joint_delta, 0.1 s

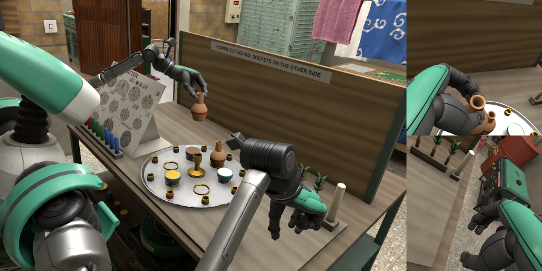R joints 118 105 -68 118 -91 89 -157, 406 -463 207, 0 0 -100, 98 -19 0, 36, tips 15 21 124, 23 72 125, 6 73 125, -10 40 66, -22 39 59. L joints 102 43 -57 88 84 -66 61, 645 82 267, 2 -70 -71, -100 -3 0, 16, tips 14 -31 124, 23 -61 125, 6 -63 125, -10 -43 56, -22 -42 51. Torso joints 154. Base. Camera -29 -672 620, 61 65 -45, 75 -65 7

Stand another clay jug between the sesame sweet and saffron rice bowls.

R500500500501500500500499t500500500i500499500m499499500r500500499l500500500 L468534480615425525622485t503466484i498516494m499517492r500501500l501501501 B500500500
